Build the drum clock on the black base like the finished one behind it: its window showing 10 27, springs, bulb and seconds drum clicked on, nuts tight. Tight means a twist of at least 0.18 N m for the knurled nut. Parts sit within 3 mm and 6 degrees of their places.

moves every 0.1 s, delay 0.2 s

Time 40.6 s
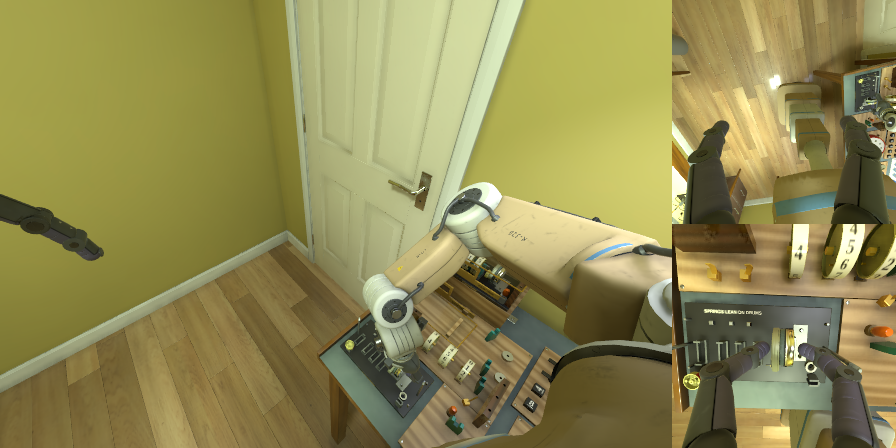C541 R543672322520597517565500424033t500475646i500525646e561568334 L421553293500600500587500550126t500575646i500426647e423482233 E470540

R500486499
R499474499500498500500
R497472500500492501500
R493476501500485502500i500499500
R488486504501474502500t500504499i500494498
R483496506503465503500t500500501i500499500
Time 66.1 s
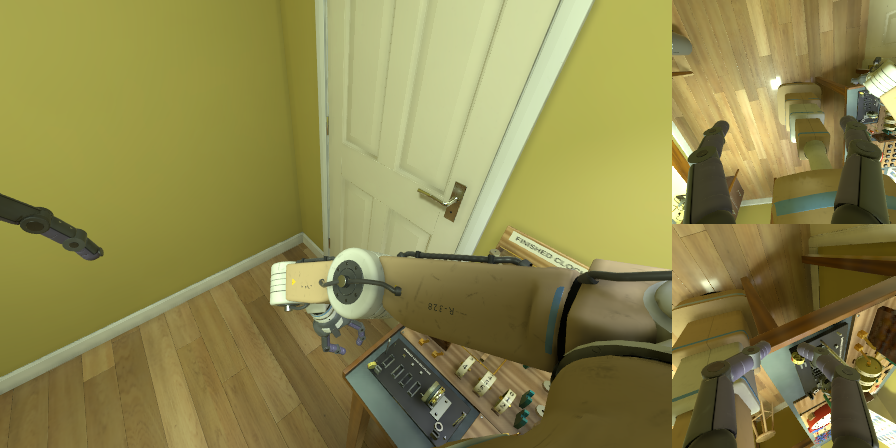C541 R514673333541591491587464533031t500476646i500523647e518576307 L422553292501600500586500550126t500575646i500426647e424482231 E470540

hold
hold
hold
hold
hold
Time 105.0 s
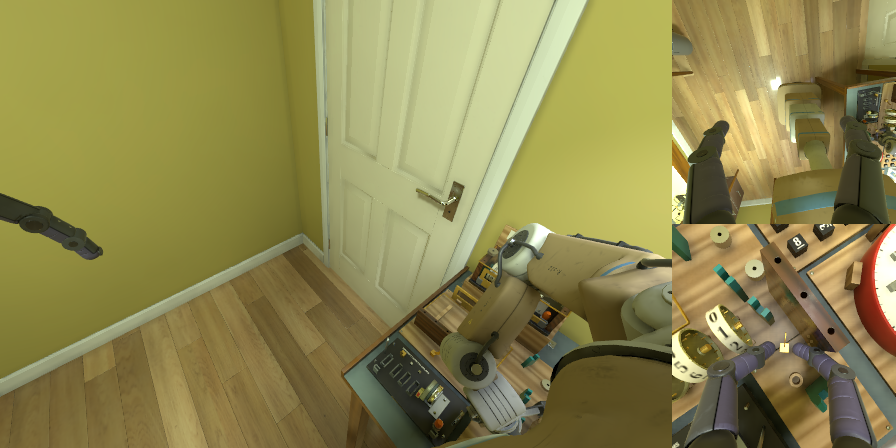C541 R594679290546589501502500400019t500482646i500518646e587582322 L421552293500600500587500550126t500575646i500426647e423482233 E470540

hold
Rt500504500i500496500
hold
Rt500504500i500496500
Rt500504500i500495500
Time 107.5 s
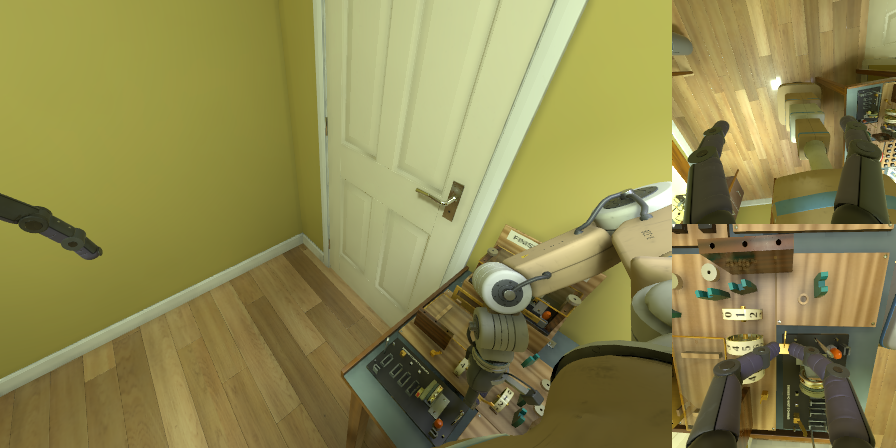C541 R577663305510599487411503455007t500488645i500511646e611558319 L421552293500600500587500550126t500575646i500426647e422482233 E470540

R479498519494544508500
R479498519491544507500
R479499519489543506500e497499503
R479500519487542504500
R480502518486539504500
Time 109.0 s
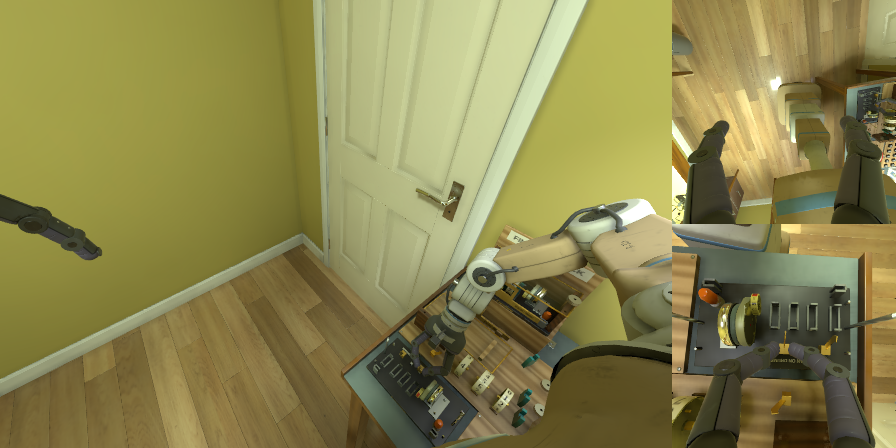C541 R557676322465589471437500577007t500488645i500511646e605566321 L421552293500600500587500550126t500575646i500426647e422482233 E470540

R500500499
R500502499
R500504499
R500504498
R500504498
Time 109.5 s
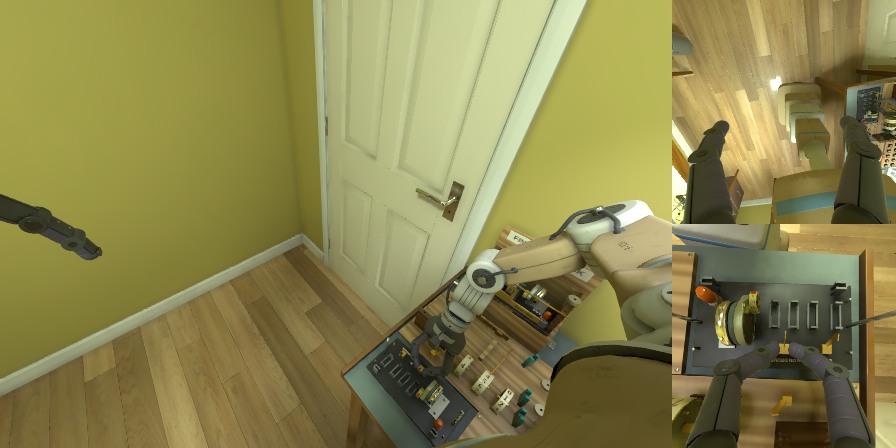C541 R557678323465589471437500578007t500488645i500511646e604567321 L421552293500600500587500550126t500575646i500426647e422482233 E470540

R500504499
R500504499
hold
R500498499
hold
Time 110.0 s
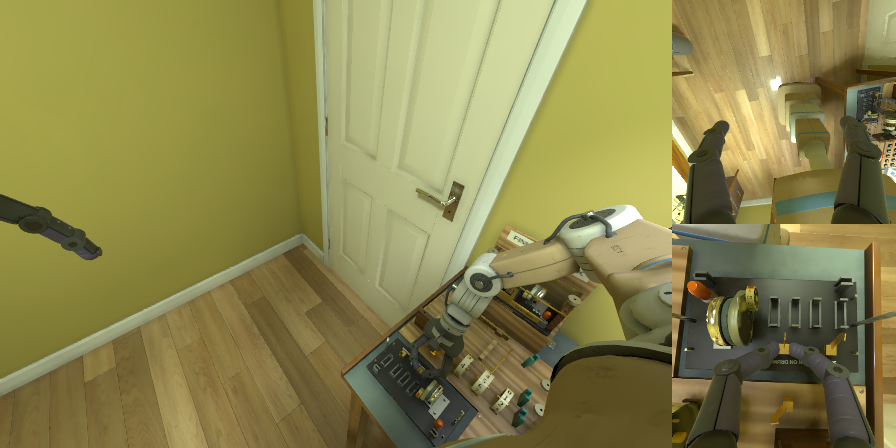C541 R557680323465589471437500578006t500488645i500511646e603569321 L421552293500600500587500550126t500575646i500426647e422482233 E470540

hold
hold
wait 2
Rt500508497i500489496
Rt500502499i500497499
Rt500499500i500501500
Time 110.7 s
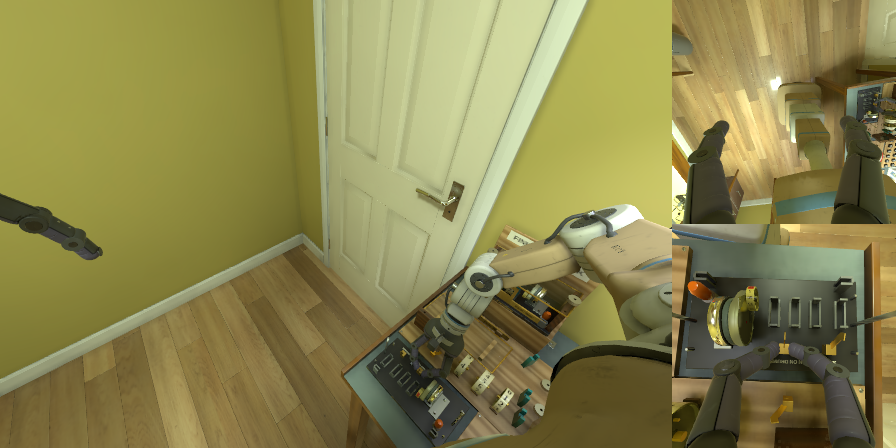C541 R557680323465589472437500578007t500488645i500511646e603569321 L421552293500600500587500550126t500575646i500426647e422482233 E470540

Rt500497500i500503500
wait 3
Rt500499500i500501500
Ri500501500
Rt500499501i500502501
Rt500499501
R499495499
R499484499
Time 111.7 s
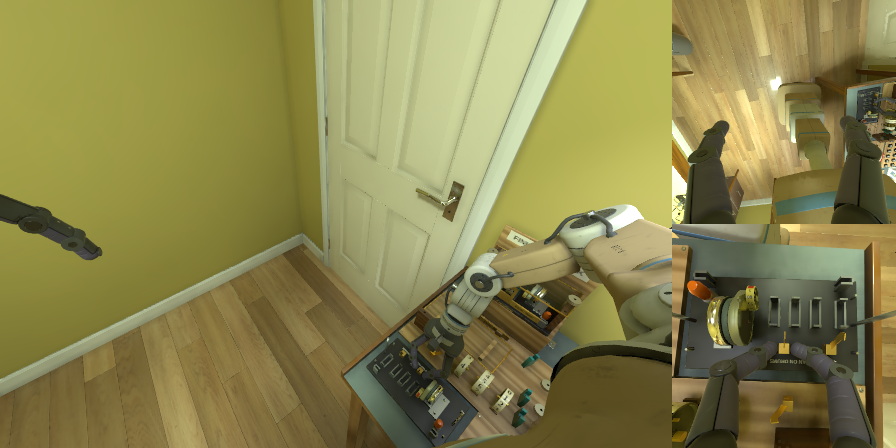C541 R557680323465589472437500578015t500484646i500516646e603569321 L421552293500600500587500550126t500575646i500426647e422482233 E470540

R500474499
R503473500502500497500
R507477505505500493500t500496500i500504500
R514486513512501485500
R521493520517501478500
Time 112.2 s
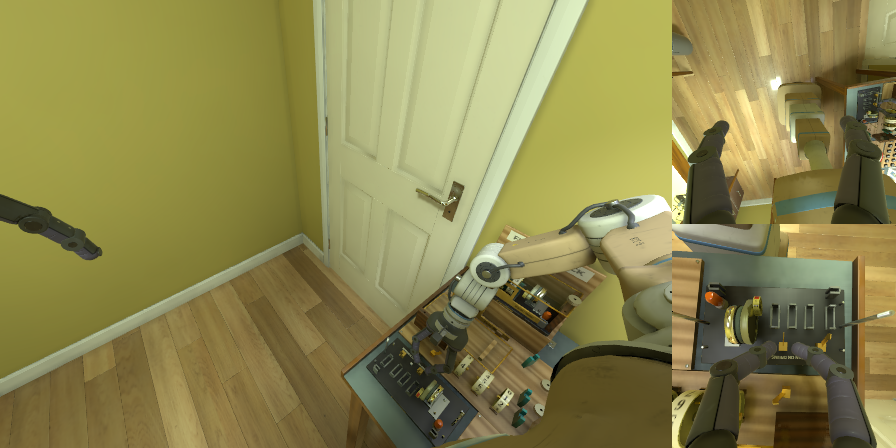C541 R558670323468591474437500578017t500483646i500517647e608561320 L421552293500600500587500550126t500575646i500426647e422482233 E470540

R521497520517501478500
R516498516514501482500
R508498508508501490500
hold
hold
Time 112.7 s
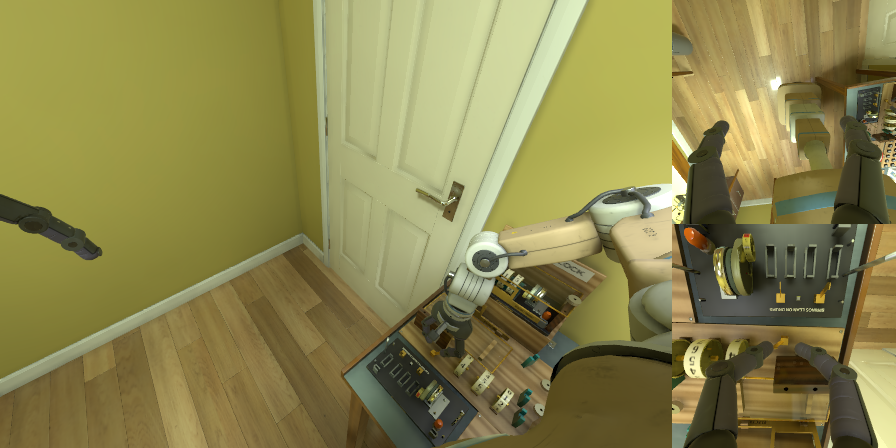C541 R568668333498600499439499579024t500479646i500520647e607560321 L421552293500600500587500550126t500575646i500426647e422482233 E470540

R500500498
R500506498
R500513499500501500500
R499518499
R500520498500501500500
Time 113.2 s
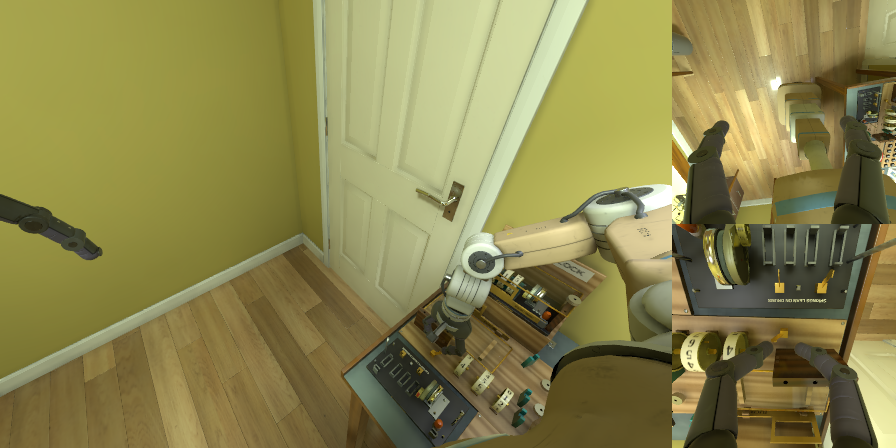C541 R568670334500600500439500579024t500479646i500520647e606562322 L421552293500600500587500550126t500575646i500426647e422482233 E470540

R499518498500501500500
R500516498500501500500e490509503
R500509498
hold
hold
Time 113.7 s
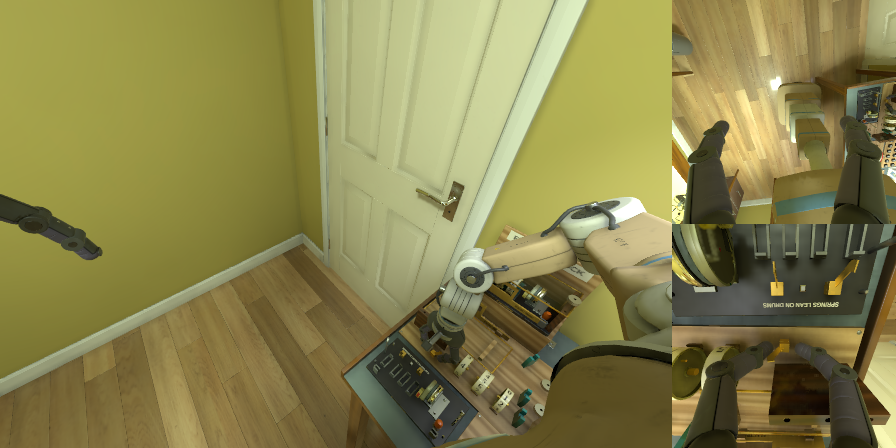C541 R568681333500600500441500581024t500479646i500520647e601567323 L421552293500600500587500550126t500575646i500426647e422482233 E470540

Rt500506500i500494500
R500498499
Rt500506500i500494500
Rt500506500i500494500
Rt500506500i500494500
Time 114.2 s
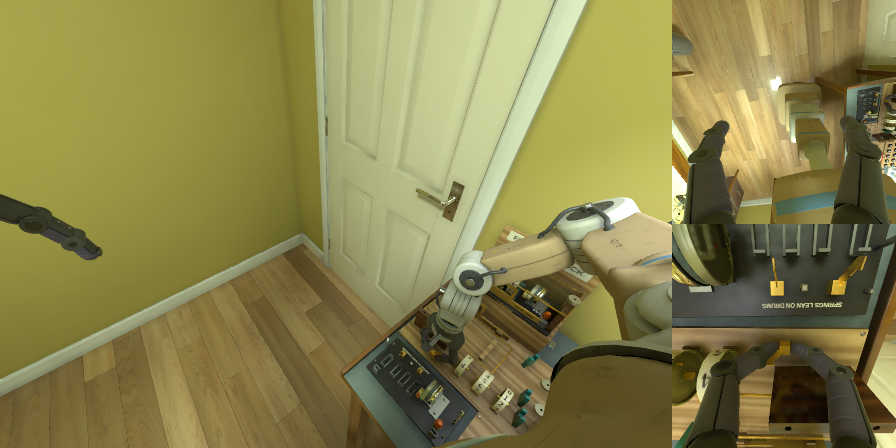C541 R568681333500600500441500581013t500485646i500515647e601567323 L421552293500600500587500550126t500575646i500426647e422482233 E470540

Rt500506500i500494500
Rt500504498i500493497
Rt500508495i500486493
Rt500512493i500480490
Ri500482491
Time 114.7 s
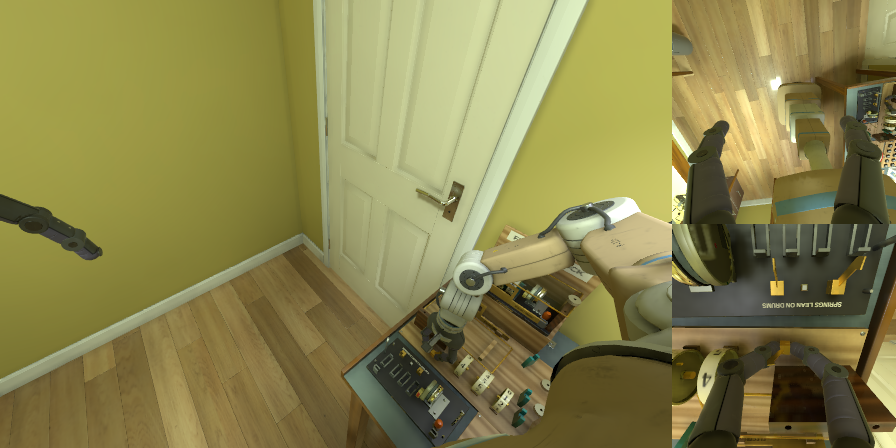C541 R568681334500600500441500581007t500488647i500512647e601567323 L421552293500600500587500550126t500575646i500426647e422482233 E470540

Rt500513495i500482492
hold
hold
R500487499500499500500
R499477498500496500500
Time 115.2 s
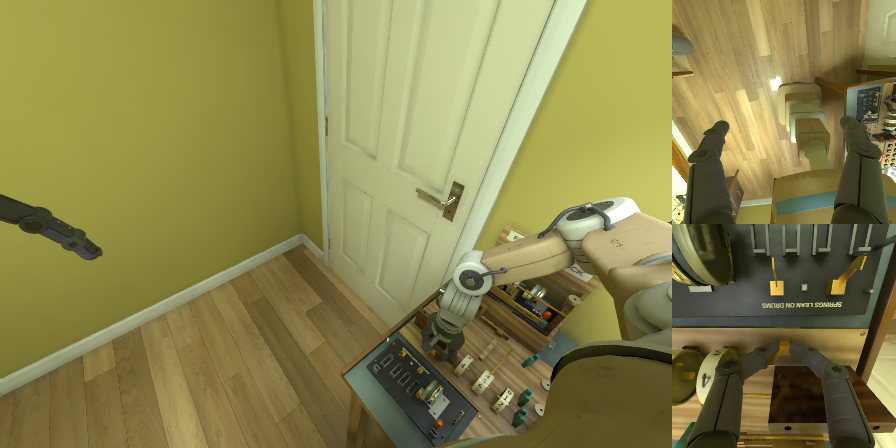C541 R568681333500600500441500581006t500489646i500512647e601567323 L421552293500600500587500550126t500575646i500426647e422482233 E470540

R497477498500486500500
R497485498500476499500
R496492497500465499500
R494496497500457500500
R494498497500455500500
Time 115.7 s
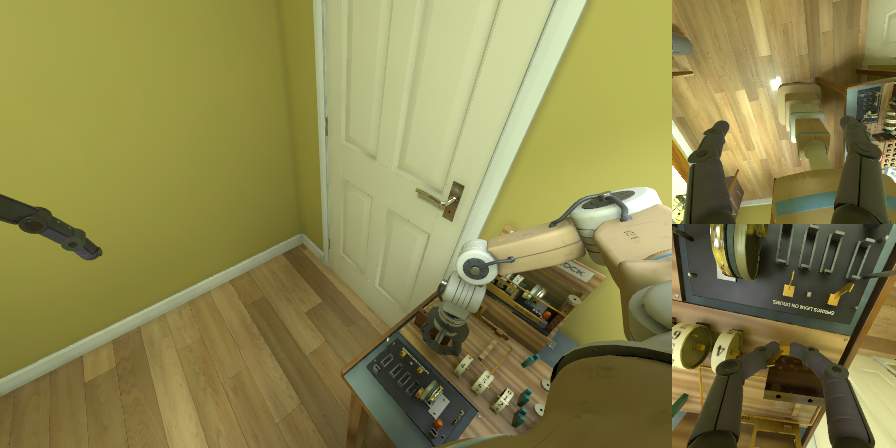C541 R567672333500600500413501548006t500489646i500512647e604562323 L421552293500600500587500550126t500575646i500426647e422482233 E470540

R494498496500453500500e493497506
R494498496500452500500e491497507
R494498497500453500500e492498506
R495499497500454500500e492499505
R494499496500452500500
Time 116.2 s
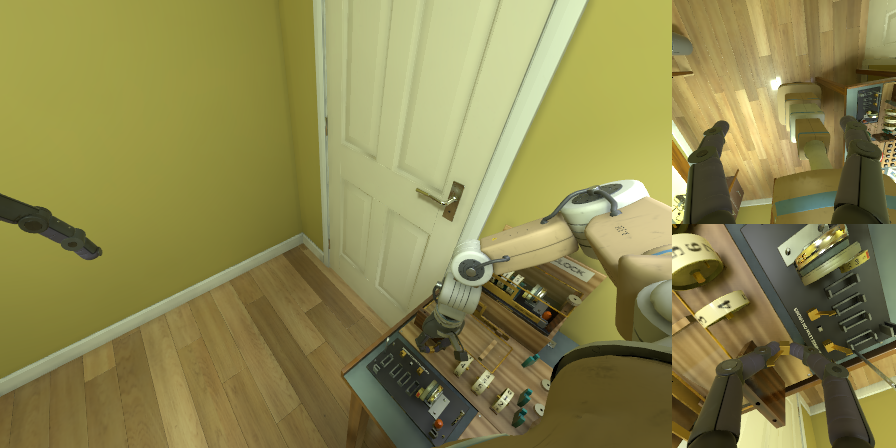C541 R564672332500600500404500473006t500489646i500512647e601561325 L421552293500600500587500550126t500575646i500426647e422482233 E470540

R494498496500452500500
R494498496500453500500
R494498497500453500500
R494498496500453500500
R494498496500452500500e489496507
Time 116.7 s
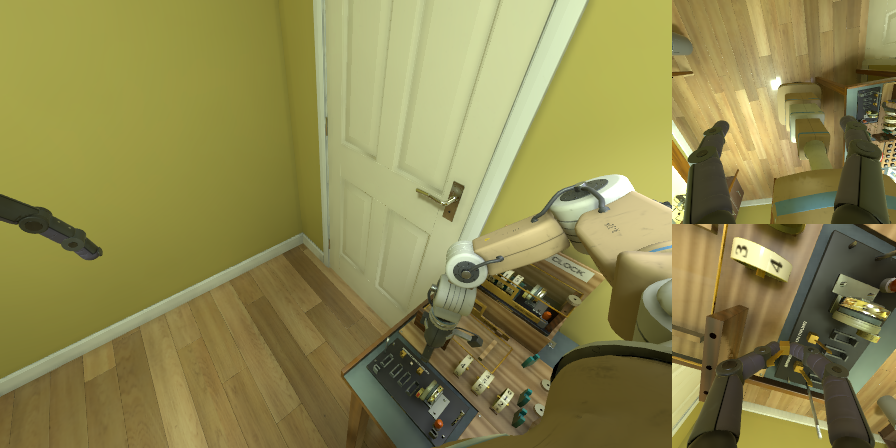C541 R561672331500600500460500408006t500489646i500512647e598561327 L421552293500600500587500550126t500575646i500426647e422482233 E470540

R495498497500452500500e490497506
R494498497500452500500e495501502
R495498496500454500500
R495498496500453500500
R494498497500453500500e495500503
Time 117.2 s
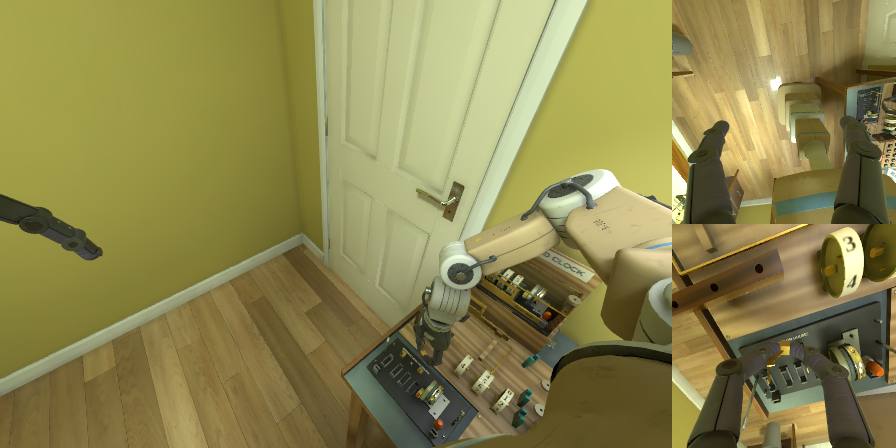C541 R559672329500600500545499411006t500489646i500512647e594560329 L421553293500600500587500550126t500575646i500426647e422482233 E470540

R494498496500453500500e495502502
R494498496500453500500
R494498496500453500500e495501502
R494498497500452501500e495502501
R494499497500452500500
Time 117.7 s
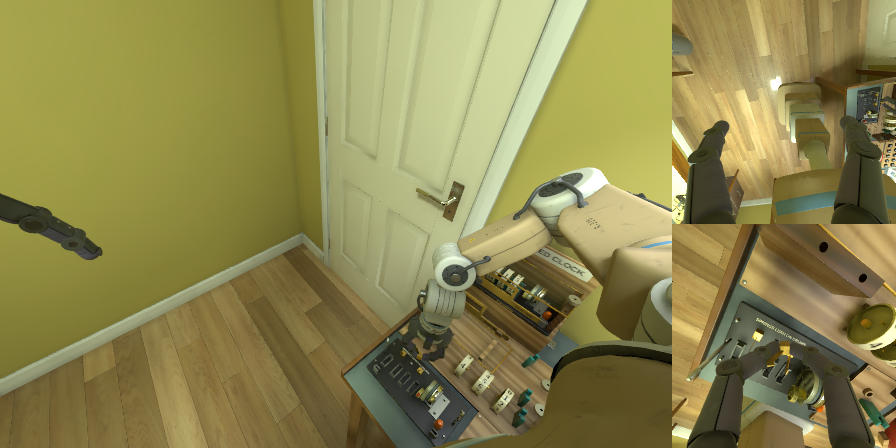C541 R555672328501600500598499478006t500489646i500512647e592560330 L421552293500600500587500550126t500575646i500426647e422482233 E470540

R494499496500453500500e495502502
R495499497500458500500e497503501
R496500497500464500500
R497507498500476500500
R498513498500487500500
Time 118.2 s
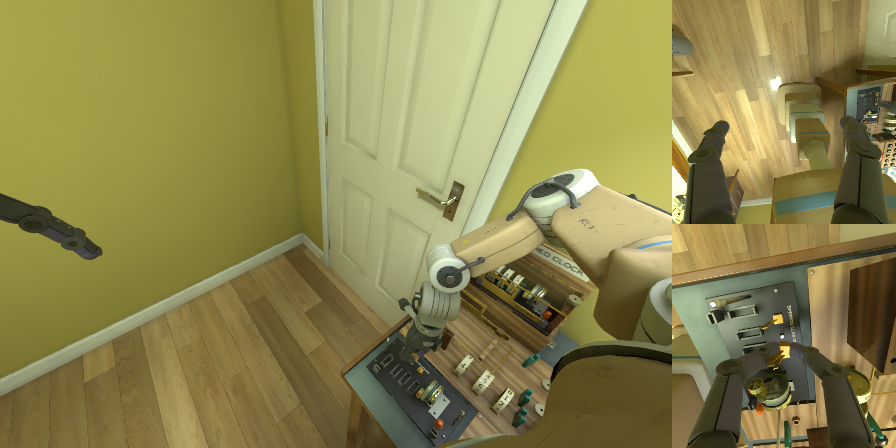C541 R552672327500600500580500559006t500489646i500512647e589561331 L421552293500600500587500550126t500575646i500426647e422482233 E470540

R499509498500495500500
hold
hold
hold
R500499499501500501500
R500499499502500501500
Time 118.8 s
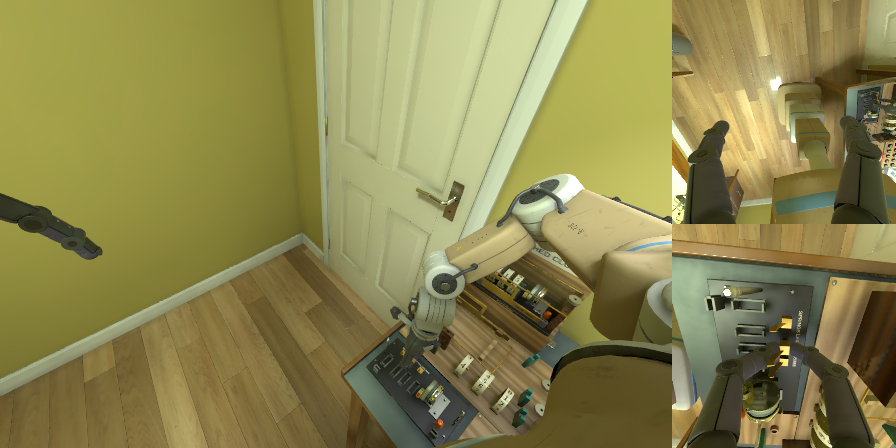C541 R552676327501600500576500565006t500489646i500512647e587563331 L421552293500600500587500550126t500575646i500426647e422482233 E470540

R501500499502501501500
R501503499
R500504498
R499504498
R499504499
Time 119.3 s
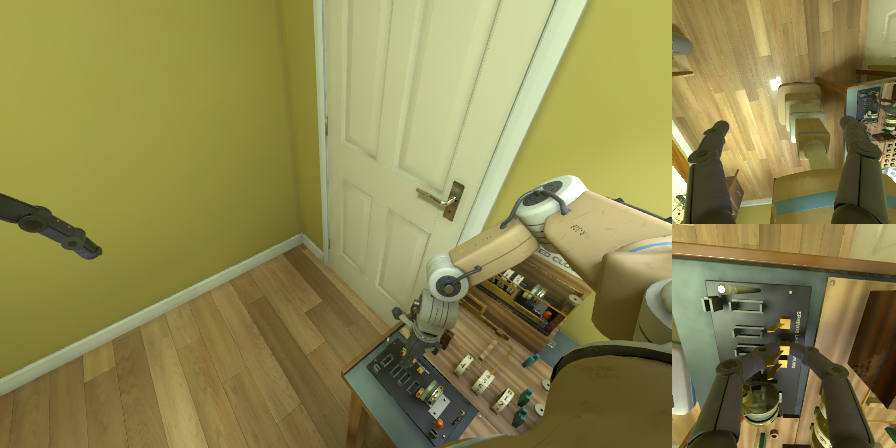C541 R553678327499600502576500565006t500489646i500512647e588564331 L421552293500600500587500550126t500575646i500426647e422482233 E470540

R500504499
R500502499
R500498499
hold
hold
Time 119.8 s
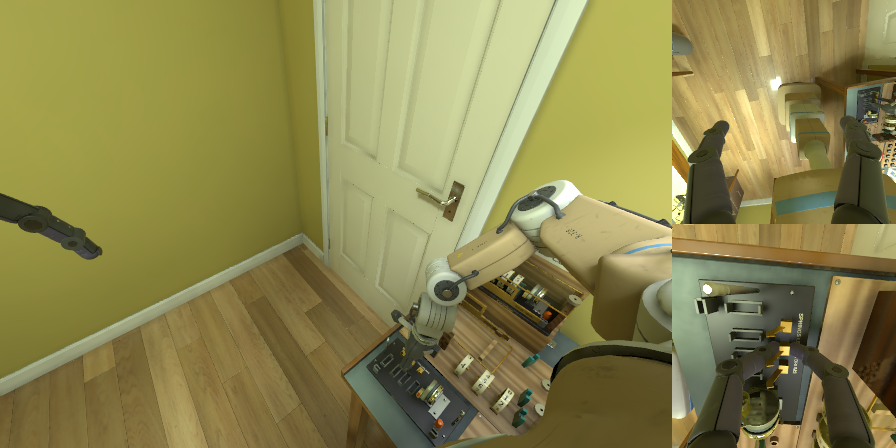C541 R552679327499600502576500565006t500489646i500512647e587565331 L421552293500600500587500550126t500575646i500426647e423482233 E470540

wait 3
Rt500511495i500484493
Rt500505498i500493497
Rt500499500i500501500
Rt500497500i500503500
Rt500495500i500504500
Ri500504500
Ri500502500
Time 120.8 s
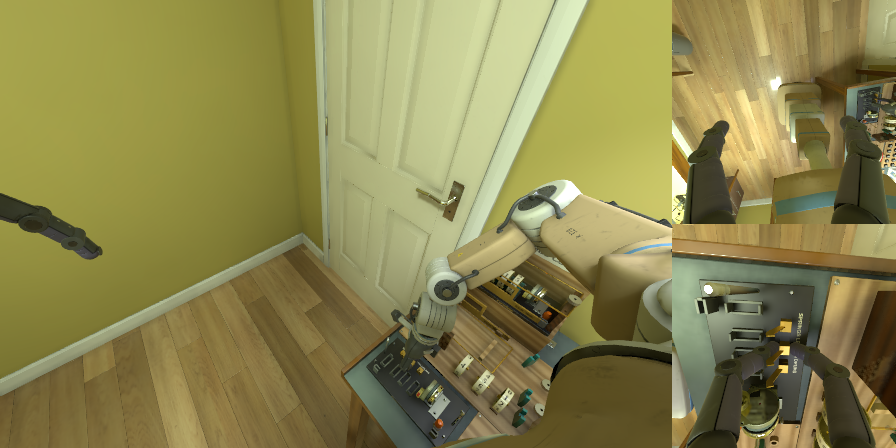C541 R552679327499600502576500565012t500485646i500515647e587565331 L421552293500600500587500550126t500575646i500426647e423482233 E470540

hold
hold
hold
R500488498
R500477498
R500472498500501500500
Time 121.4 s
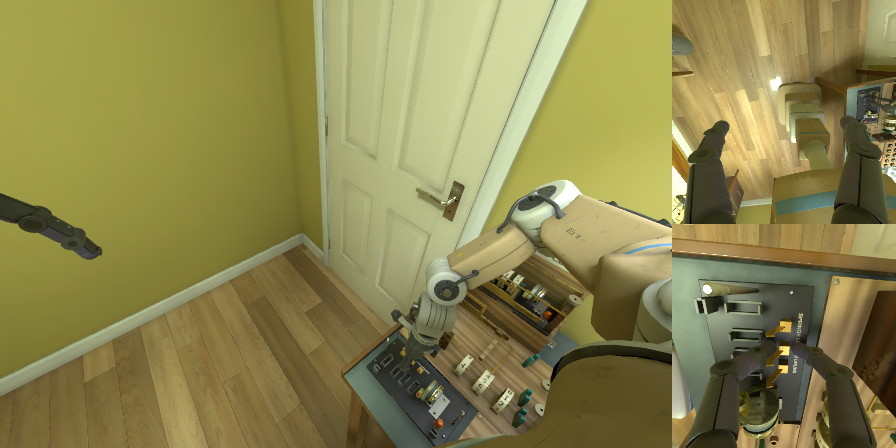C541 R553676327499600502576500565017t500483646i500517647e588564331 L421552293500600500587500550126t500575646i500426647e423482233 E470540

R500475498500504500500t500506500i500494500
R501484498499513500500
R501493497499522500500t500506500i500494500
R503499495499532500500t500505498i500493497
R504500494500539500500t500501500i500498500
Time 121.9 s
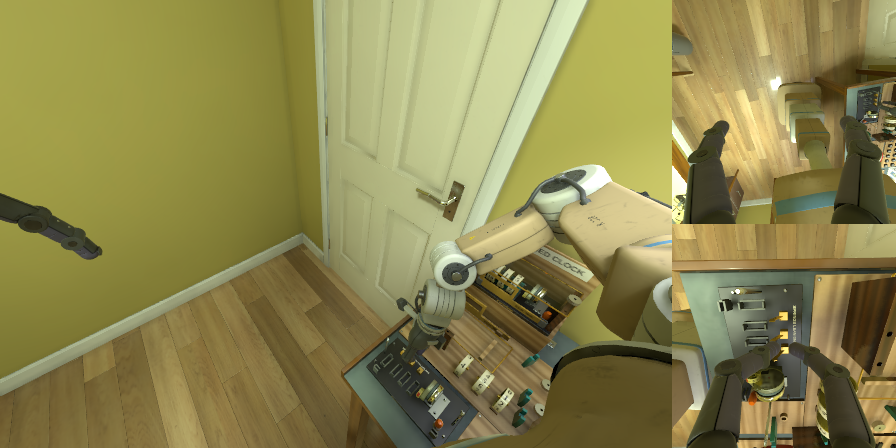C541 R553668326499600501587501550006t500489646i500512647e593559330 L421552293500600500587500550126t500575646i500426647e422482233 E470540

R504500494500542500500
R503500494499543500500i500501501
R504500494499543500500e502502498
R504500494500544500500
R503500495500542500500
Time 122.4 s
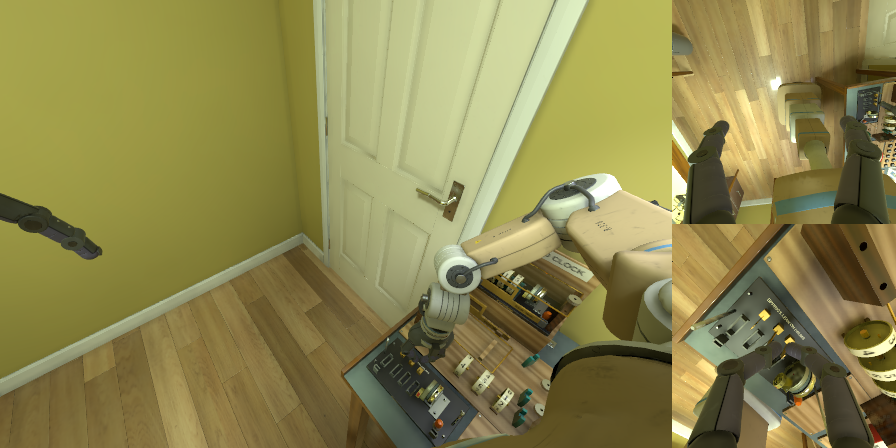C541 R555669324499600501595501468003t500490646i500509647e596561328 L421552293500600500587500550126t500575646i500426647e422482233 E470540

R503500495499537500500
R503502495500529500500
R502506496500520500500
R501513498500510500500
R500516499500503500500
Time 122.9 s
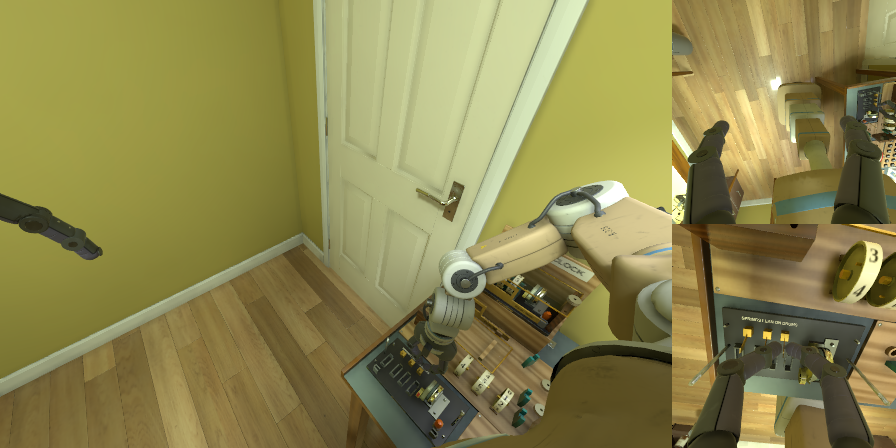C541 R557671322500600500566500425003t500490646i500509647e597564326 L421552293500600500587500550126t500575646i500426647e422482233 E470540

R500511499
hold
hold
hold
R499501498
R499504498
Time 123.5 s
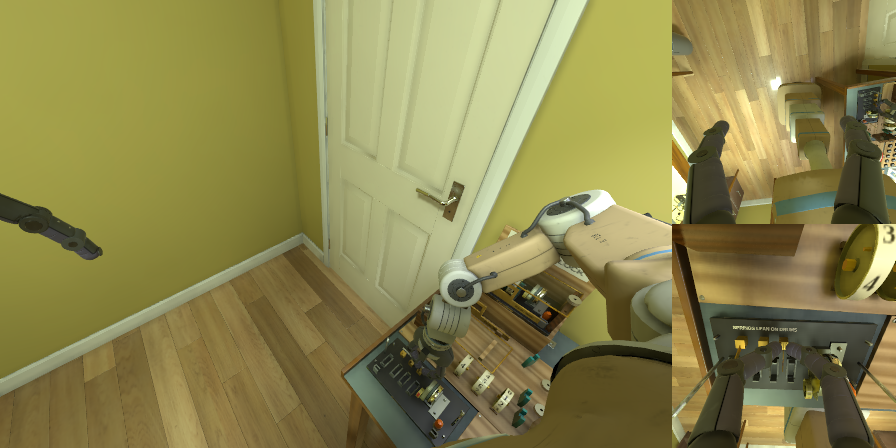C541 R557676322500600500564500423003t500490646i500509647e596566326 L421552293500600500587500550126t500575646i500426647e422482233 E470540

R499506499
R500506498
R500508498
R500510498500500499500
hold
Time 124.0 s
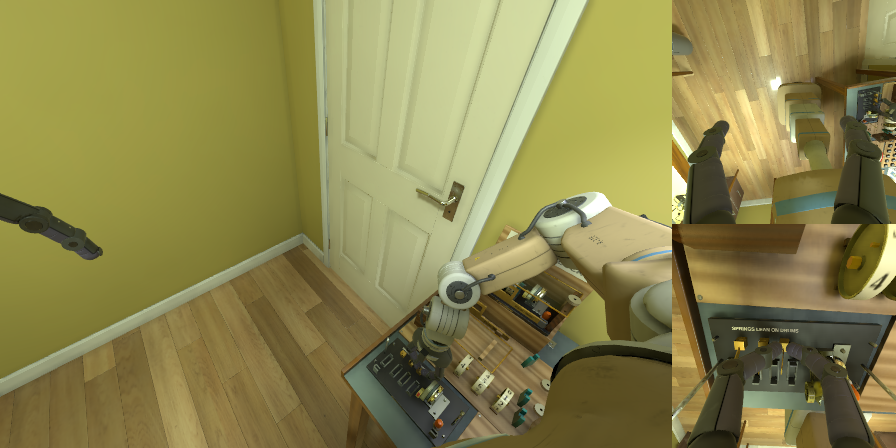C541 R557678323499600500564501423003t500490646i500510646e595568326 L421552293500600500587500550126t500575646i500426647e423482234 E470540

R502506496i500496499
R502500495t500501500i500491497
R502493495t500503499i500488495
R501493497i500490496
R500496498i500491496
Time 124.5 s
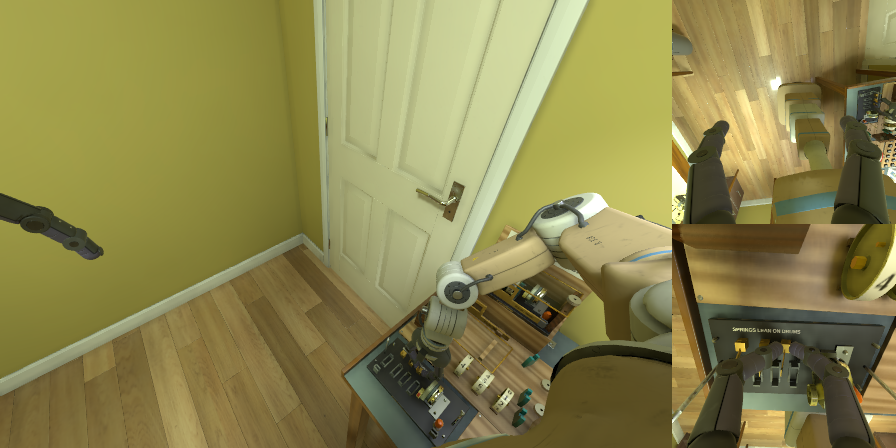C541 R557678322500600500564500423005t500490645i500512647e596567326 L421552293500600500587500550126t500575646i500426647e423482233 E470540

Rt500503499i500494498
Rt500504499
Rt500501500i500498499
Ri500499499
R500499499
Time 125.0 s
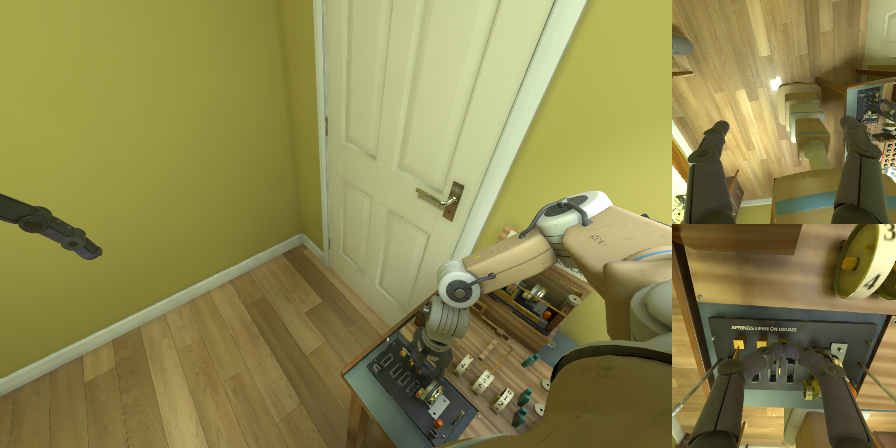C541 R557677322500600500564500423000t500493645i500506645e595567326 L421552293500600500587500550126t500575646i500426647e422482233 E470540

R500501499
R500504498i500499500
R499506498i500498500
R499509498t500501500i500496500
R499512498t500504499i500492498
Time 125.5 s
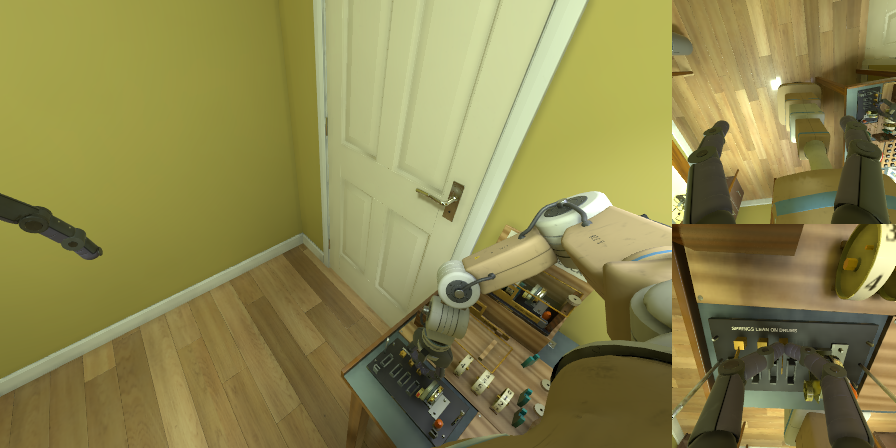C541 R557677322500600500564500423000t500493644i500507645e595567326 L421552293500600500587500550126t500575646i500426647e422482234 E470540

R499514498t500506498i500487495
Rt500511495i500480491
R500509498t500512495i500477490
R500500498t500513494i500476489
R500495498i500475488
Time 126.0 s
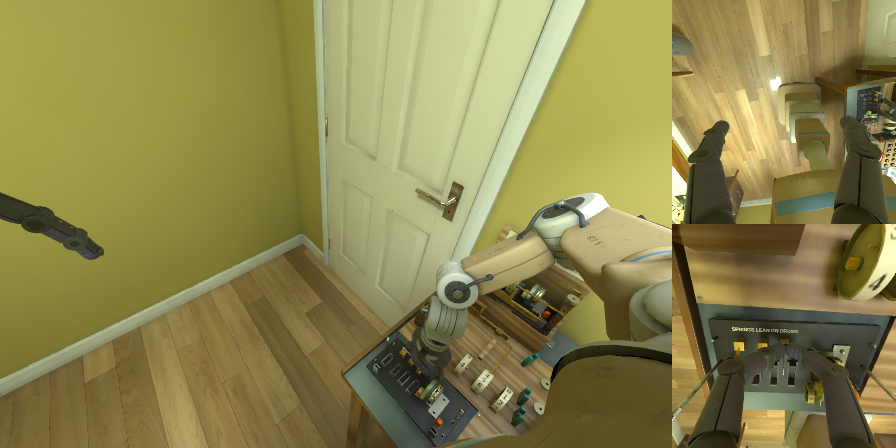C541 R557678323501600501564500423000t500494643i500508644e595568327 L421553293500600500587500550126t500575646i500426647e423483235 E470540

R499496498t500515492i500475486
Ri500474485
Rt500513493i500478488
Rt500509496i500484492
R498495502t500504498i500491496e498496503
